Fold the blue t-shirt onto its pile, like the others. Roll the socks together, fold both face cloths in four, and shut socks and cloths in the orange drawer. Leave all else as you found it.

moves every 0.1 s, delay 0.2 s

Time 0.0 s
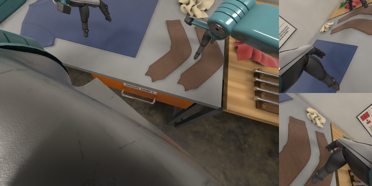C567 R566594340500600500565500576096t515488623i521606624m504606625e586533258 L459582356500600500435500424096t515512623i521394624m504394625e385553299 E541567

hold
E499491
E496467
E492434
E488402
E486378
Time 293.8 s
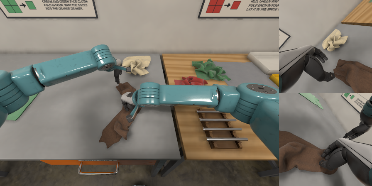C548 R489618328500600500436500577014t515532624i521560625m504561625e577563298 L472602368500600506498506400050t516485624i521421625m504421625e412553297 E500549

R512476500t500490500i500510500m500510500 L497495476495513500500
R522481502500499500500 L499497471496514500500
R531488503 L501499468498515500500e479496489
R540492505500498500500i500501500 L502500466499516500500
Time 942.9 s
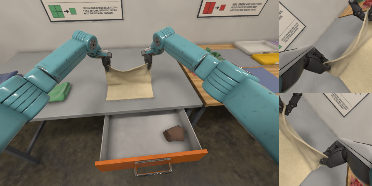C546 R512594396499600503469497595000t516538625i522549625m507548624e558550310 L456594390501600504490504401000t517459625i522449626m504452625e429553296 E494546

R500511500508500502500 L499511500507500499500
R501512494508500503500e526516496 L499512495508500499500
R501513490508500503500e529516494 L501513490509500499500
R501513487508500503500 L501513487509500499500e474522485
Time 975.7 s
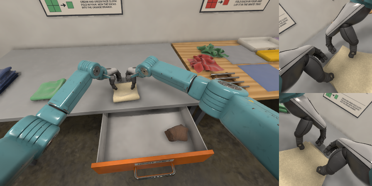C546 R486613380477597501463490592054t514513625i521582625m504582625e557562306 L469613379522597506483510402052t514485624i521418625m504418625e429578285 E494546

Rt501500500 Lt501500500
Rt501500500 Lt501501500
hold
Rt501499500 Lt501501501
Lt501502501
Rt502499500
hold
R500500500t501502500i500497500m500497500 Lt500499500i500503500m500503500
R500497500t500505500m500498500 L500497500t500496500m500501500
R500492500t500502500i500498500m500498500 L500492500t500499500i500502500m500502500
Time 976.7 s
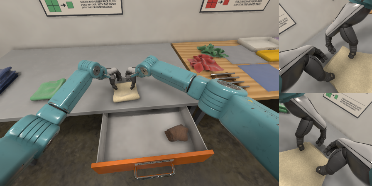C546 R486613381477597501463490592055t515512624i521582625m504582625e557562306 L469613379522597506483510402054t515487625i521418625m504418625e429577285 E494546

R500488500t500506500i500496500m500498500 L500487500
R500486500500500501500t500499500i501500500m500499500 L500486499
R501488497498499502500i500501500 L500488496499498501500
R503490492495498504500 L500491491498497502500
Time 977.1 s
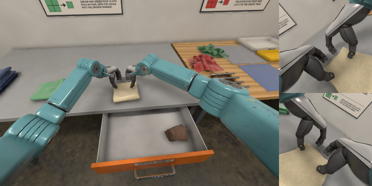C546 R486610380477597502463490592048t515516624i521579625m504580625e558561306 L469610379522597506483510402050t515485625i521421625m504420625e429577286 E494546

R508492482494497505500e524499500 L500493481497496503500
R510494473493496506500 L500494471496496504500
R511496467492496507500 L500495464495496504500e484511488
R510497466492497506500 L500496462495496503500
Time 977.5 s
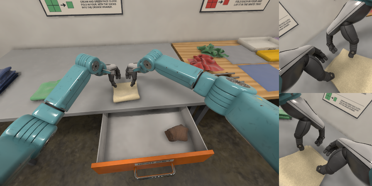C546 R488605375471596495461493592050t515514624i521579625m504579625e568560306 L469605373519598504488507401050t515485625i521421625m504420625e425579283 E494546

R508499469492497505500 L501498466495497502500
R505500474493498503500 L502500471495498502500
R503502479495499501500 L503503475496499502500
R502503482496499499500 L503504479496500501500
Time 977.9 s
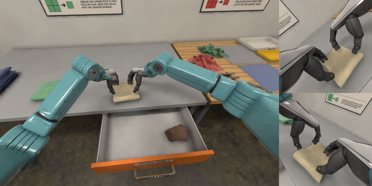C546 R492604361464592483457500590050t515514624i521579625m504579625e578563303 L469604358514599499493500400050t515485625i521421625m504420625e420583279 E494546

R501504486 L502504484496500500500
R501504491498500499500 L501503490
L500502495
hold
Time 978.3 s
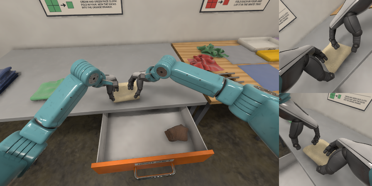C546 R492605354465591479456504590050t515514624i521579625m504579625e581564302 L470605350513599495493496400050t515485625i521421625m504420625e419586276 E494546

hold
hold
R502503501 L503503500
R504506502 L505506500
R506509502 L507510500
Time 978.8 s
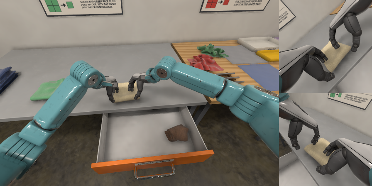C546 R493605354465591478456505590050t515514624i521579625m504579625e581564302 L470605349513599494493495400050t515485625i521421625m504420625e419586276 E494546

R505510502 L506511500
R504511501 L505511500
R503510501 L503510500
R502508501 L502509500
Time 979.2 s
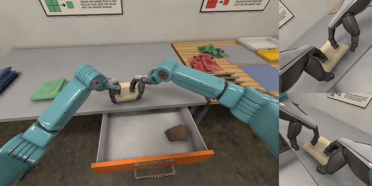C546 R495609354465591478456505590050t515514624i521579625m504579625e582566301 L472609349513599494493495400050t515485625i521421625m504420625e421588275 E494546

R501507500 L501507500
R500506500 L500505500
R500504500 L500504500
hold
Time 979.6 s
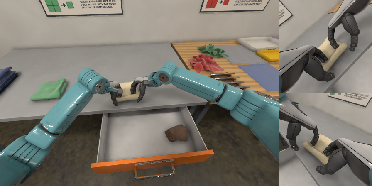C546 R495612355465591478456505590050t515514624i521579625m504579625e582567300 L473613349514599494493495400050t515485625i521421625m504421625e421589274 E494546

hold
hold
R500502496m499501500 L499502498
R499502493e504498500 L498502495m500500501
R498502488500500500500 L497502491
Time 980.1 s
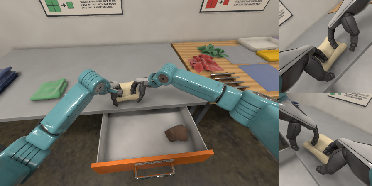C546 R495613355465591478456505590050t515514624i521579625m504579625e582568300 L473613349513599495493496400050t515485625i521421625m504421625e421589274 E494546

R497502486 L495502488500500500500
R496502484500500500500 L495502486
R496502484501500500500m500499500 L495502486501500500500
R496503483504500502500 L495504485504500500500m500502500
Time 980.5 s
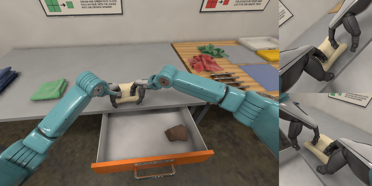C546 R494613350465591479456504590051t515514624i521579625m504580625e585568299 L472613345514599496493497400050t515485625i521420625m504420626e418591271 E494546

R497505482507500504500 L494505484508499500500i501501500
R496505481509500505500 L494506483510499499500
R496505482510500505500m501499501 L495506484511500499500i500501500
R497506485510500505500 L496506487511500499500
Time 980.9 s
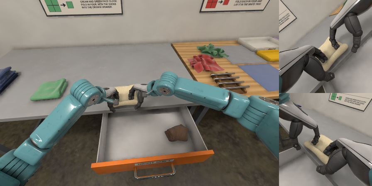C546 R493613343461591487457495590051t515514624i521580625m504580625e589572295 L470614340514599505494506400050t515485625i522420625m504420626e413595263 E494546

R499506488510500506500 L497506489512500499500
R499505491511499506500m500498500 L498506491512500499500e489507477
R499506492511499505500 L499506493512500499500m500503499e491506478
R500506494511500505500m499497500 L499506494512500499500
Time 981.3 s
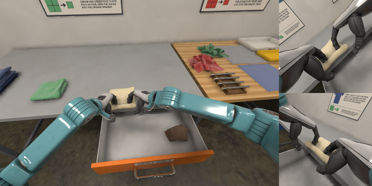C546 R492615339455589499458479588051t515514624i521580625m505581626e592578290 L469615336515597520494521402050t515485625i521421625m504420626e409599255 E494546

R500506495511500506500 L499506495512500499500
R500506496511500506500 L499506496512500499500
R500506496511500506500i501499500 L499506497512500499500
R499506497510500506500m500497500 L500506497512500499500
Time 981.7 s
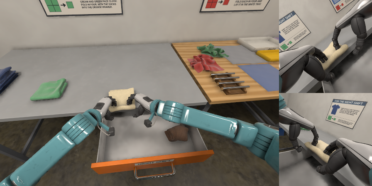C546 R491616337447583516460459582051t515514624i521580625m504580626e594588281 L468617334517590539494541409049t515485625i521421625m504421625e407602243 E494546

R500506498511500505500 L500506498512500499500
R500506499511500505500m500497499 L500506499512500499500m500502500
R500506499511500506500 L500506499512500499500
R499506500511500506500i499498500 L500506500512499499500
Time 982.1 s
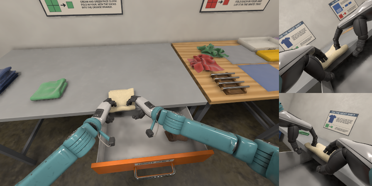C546 R491618336441575528464444574051t515514624i522580625m504580626e593596271 L468618333518582555495556418049t515485625i521421625m504421625e408606234 E494546

R499506500511501505500 L500506500512499499500
R500505500509501504500 L500505500510500499500
R500505500506500503500 L500504500507500500500i499500500
Lm499501500
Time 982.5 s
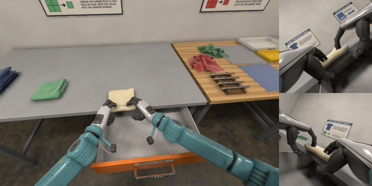C546 R490619336435565540469430564050t515514624i521579625m504579625e588604259 L468619334518571568496570429049t515485625i521421625m504421625e415609225 E494546

hold
hold
R501502499501500500500 L500503499501500500500
R501503497501500501500i501500501m501499501 L500503497502500500500
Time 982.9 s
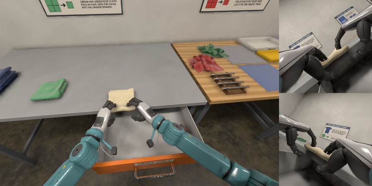C546 R490620337434562542470427561050t515514624i521579625m504579625e586606257 L468620334518568571496573432050t515485625i520421625m503421625e417610223 E494546

R501503495502500501500 L500503495502500500500i501501500m501501500e503501492
R500503494 L500503494502500499500
R500503495502501501500 L500503495502500499500m501502500
R500503496i500498499m500497499 L501503496502500500500
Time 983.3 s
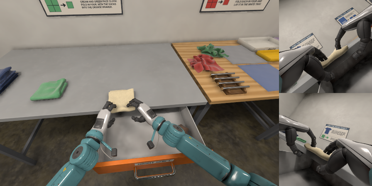C546 R491620335433560544471425559051t515514624i522580626m505581626e585607253 L468620332518565573496575434050t515485625i521420625m504420625e419611220 E494546

R500503497 L500503497m500503500
R500502499501500500500i499499499m499496499 L500502498
R499499499 L501498500500500500500m500504500
R497496500501500501500 L503495501501500500500
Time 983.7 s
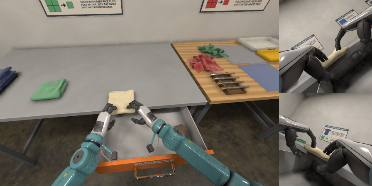C546 R491621333433559545472423558050t515514624i522579625m505580625e583609250 L469621331519563575496577436050t515485625i521421625m504419626e421611217 E494546

R497496503502500501500 L502495505502500499500
R499497507502500501500 L500496508503500499500m500502499
R499497511502500501500i500501500 L499497511503500500500
R499498512502500501500 L499499511502500500500i500499500m500499500
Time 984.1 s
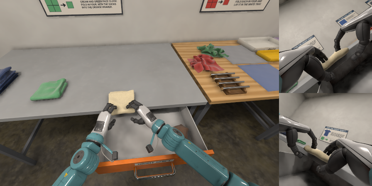C546 R490619334432557546473422556049t515514624i521579625m504577625e582609250 L469619332519562576496578437048t515485625i521421625m504422626e422612218 E494546

R500500508m500501500 L499500508
R500500503 Lm499498500
hold
Rm500501500 Lm500499500
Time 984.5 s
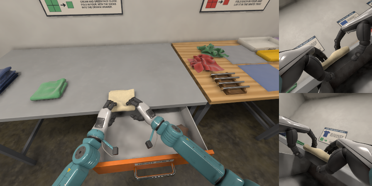C546 R490619338431555548474420554049t515514624i521579625m504577625e580610251 L469619336519560578496580440049t515485625i521421625m504423625e424612220 E494546

R500500501t500503500i500498500m500498500 L500500500t500497500i500503500m500503500
R500500504501500501500t500505500i500495500m500495500 L499500504501500500500t500495500i500505500m500505500
R499501508t500505500 L499500508502500500500t500495500i500505500
R499501507501500501500t500505500i500496500m500496500 L499500508t500495499i500505500m500505500
R501500505501500500500t500504500i500496500m500496500 L500500505t500495499i500505500m500504500
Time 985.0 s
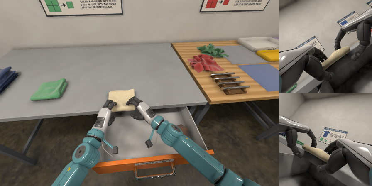C546 R489619339431554548474420554043t515517625i521576625m504575625e578610252 L469619337519559578496580441043t515482625i521424625m504425625e426613221 E494546

R501499503t500504500i500496500m500496500 Lt500496500i500505500m500504500
R501499501t500504500i500496500m500496500 L499499500501500500500t500497500i500505500m500504500
R501499500t500504500i500496500m500496500 L499499499t500497500i500505500m500504500
R501499499t500505500i500496500m500495500 L500499498t500496500i500505500m500504500
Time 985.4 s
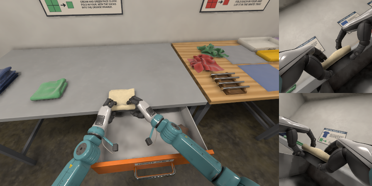C546 R489618341431553549474419553034t516522625i521572625m504571625e578610253 L469618339519558579496581441032t515477624i521430625m504430625e427613221 E494546

R501498498t500505500i500496500m500495500 L500499498i500506500m500505500
Rt499505500i500496500m500495500 L500499498t500496500i500506500m500505500
R501499498501500501500t499505500i500495500m500494500 L500499498t500496500i500506500m500505500
R501498498t500505500i500495500m500494500 L500498498t500496500i500507500m500506500
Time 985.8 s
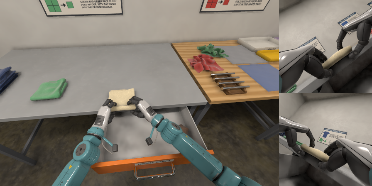C546 R490617340431553549474419553025t516528625i521567625m504567626e579609253 L468617338519557580496581442024t515473624i521435626m504434625e426613221 E494546

Rt500505500i500495500m500493499 Lt500496500i500508499m500506499
R501498499t500505500i500494500m500492499 L499498499t500495500i499509499m500507499
R501497499t500506500i500494500m500492499 L500497498501500500500t500495500i499509499m500507499
R501497499t500507499i500493499m500492498 L500497498t500494500i499509499
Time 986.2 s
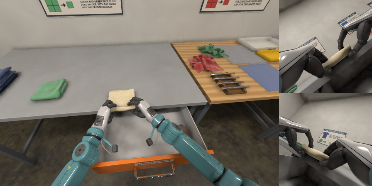C546 R490617340430552549475418552016t515532625i521563626m504563626e579610252 L468617337519558579496581442016t515470625i522440626m504438626e425613221 E494546

R501497499t500508499i500492499m500497498 L500497499t501493499i500506498m500507499
R500497500t500503499i500492499 L499497500t501497499i500504498m501507499
R500498500i500492499 Lm501507499
Rt501518494i499488496m501491497 Lm500508499
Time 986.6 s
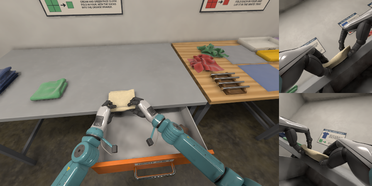C546 R490615339430553549475418552011t515534626i521559627m504561627e580609252 L468615337519557580496582443011t514469625i522444627m503443626e425612220 E494546

Rt503534486i498480491m501487495 Lm500508498
Rt505544477i498474485m501483492 Lt502481495i499512496m500507496
Lt503466487i498521491m501511493
Lt505456479i497527486m501515491
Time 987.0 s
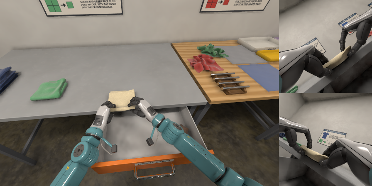C546 R490615339430552549475418552007t515535625i519556626m504558626e580609253 L468615337519557580496582443011t515471625i522444626m504446627e425612220 E494546

Lt506458479
Li498526486m500516491
hold
R501500499 L500500500t505459479i497527486
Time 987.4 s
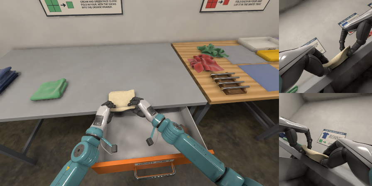C546 R490615339430552549475418552005t515537625i521557626m505558626e580609253 L468615337519557580496582443005t516467625i521447626m509446626e425612220 E494546

R501498497 L500498498m502517491
R501497495 L500497495
R501495493 L501495492t506458478i497528485
R501494491 L501494491
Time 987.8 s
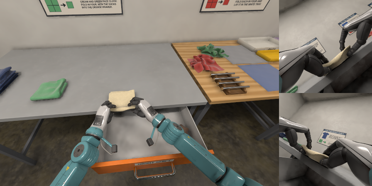C546 R490614339430552549475418552005t515537625i521557626m505558626e581609252 L468614336519557580496582443005t515467625i521447626m503447626e424612220 E494546

R500493490 L501493491
R500493490 L501494491e491497496
R500492490 L501493490e490497497
R501492490 L501493490499500500500e491497496
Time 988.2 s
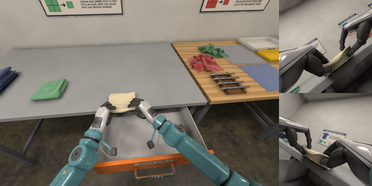C546 R491612335431553549475418552005t516537625i521557626m505557626e583609250 L469612332519557580496582443005t515467625i522448626m504447627e421611218 E494546

R501493490 L500493490m502517490
R500493490499500500500 L500493490
R499494490 L500495490
R500496489499500499500 L500496490499500500500m503517491
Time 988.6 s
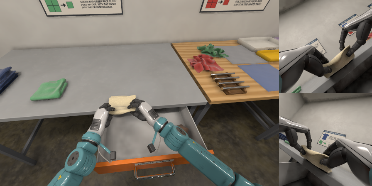C546 R491609331431553549475419552005t516537624i521557626m505557626e586608248 L469609328519558579497581442005t515467625i522448626m503447627e418610216 E494546

R500498489e508498498 L499498489
R500499489499500500500e507498498 L499499489499500500500
R500500488499500500500e505499496 L500500488498500501500t506457478
R500500488498500499500e504499494 L500500488
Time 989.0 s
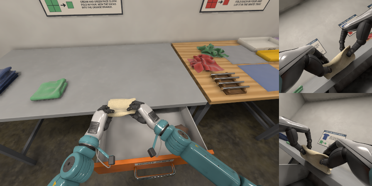C546 R491607326431554548474419553005t516537625i521557626m505557626e588608247 L469607324519559579497581441005t515467625i521448626m502448627e416609212 E494546

R499499489 L499500489498500500500
R499500489498499499500 L499501490498500500500
R499504490498500499500 L499504490497500500500
R499505492498500499500 L499505492497500500500
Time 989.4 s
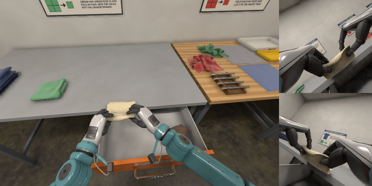C546 R491607322432556547474421555005t516537625i521557626m505557626e589607245 L469607319519560577496579439005t515467625i521448626m502448627e415609210 E494546

R499505495498500499500 L498506494
R499504497 L499504497499500500500
R500503499 L500502499
hold
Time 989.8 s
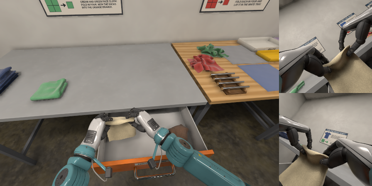C546 R490610318432558545472423558005t516537625i521557626m505557626e590607244 L468610315519563575496577436005t515468625i521448626m502448627e414607206 E494546

hold
R500500500499500500500
hold
hold
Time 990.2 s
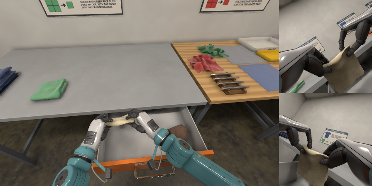C546 R490610318433558545472423558005t516537625i521557626m505557626e590607244 L468610315519563575496577436005t515468625i521448626m502448627e414608206 E494546

hold
hold
hold
hold
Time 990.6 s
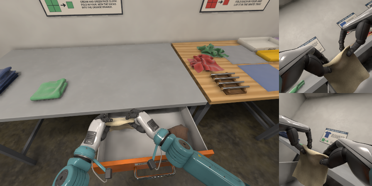C546 R490610318433559545472424558005t516537625i521557626m505557626e590607244 L468610315519563575496577436005t515468625i521448626m502448627e414608206 E494546

hold
hold
hold
hold
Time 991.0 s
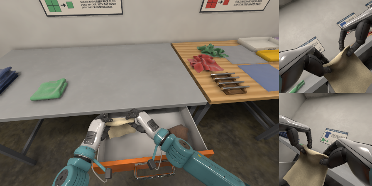C546 R490610318433559545472424558005t516537625i521557626m505557626e590607244 L468610315519563575496577436005t515468625i521448626m502448627e414608206 E494546

hold
hold
hold
hold
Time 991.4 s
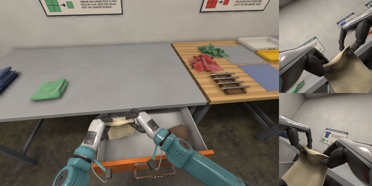C546 R490610318433559545472424558005t516537625i521557626m505557626e590607244 L468610315519563575496577436005t515468625i521448626m502448627e414608206 E494546

hold
hold
hold
hold
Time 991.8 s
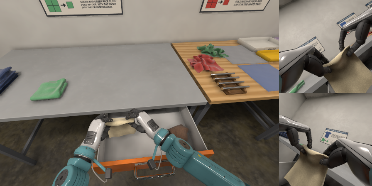C546 R490610318433559545472424558005t516537625i521557626m505557626e590607244 L468610315519563575496577436005t515468625i521448626m502448627e414608206 E494546

hold
hold
hold
hold
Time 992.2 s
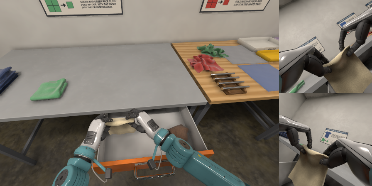C546 R490610318433559545472424558005t516537625i521557626m505557626e590607244 L468610315519563575496577436005t515468625i521448626m502448627e414608206 E494546

hold
hold
hold
hold
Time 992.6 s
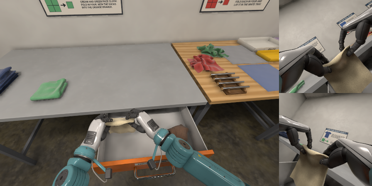C546 R490610318433559545472424558005t516537625i521557626m505557626e590607244 L468610315519563575496577436005t515468625i521448626m502448627e414608206 E494546

hold
hold
hold
hold
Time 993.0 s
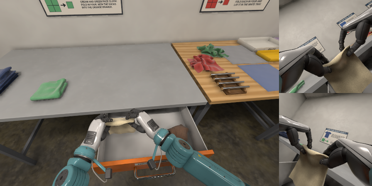C546 R490610318433559545472424558005t516537625i521557626m505557626e590607244 L468610315519563575496577436005t515468625i521448626m502448627e414608206 E494546

hold
hold
hold
hold
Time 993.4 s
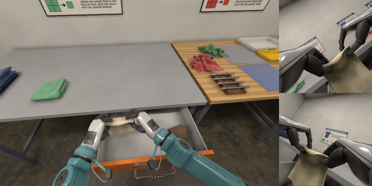C546 R490610318433559545472424558005t516537625i521557626m505557626e590607244 L468610315519563575496577436005t515468625i521448626m502448627e414608206 E494546

hold
hold
hold
hold
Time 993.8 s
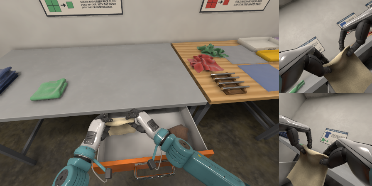C546 R490610318433559545472424558005t516537625i521557626m505557626e590607244 L468610315519563575496577436005t515468625i521448626m502448627e414608206 E494546

hold
hold
hold
hold
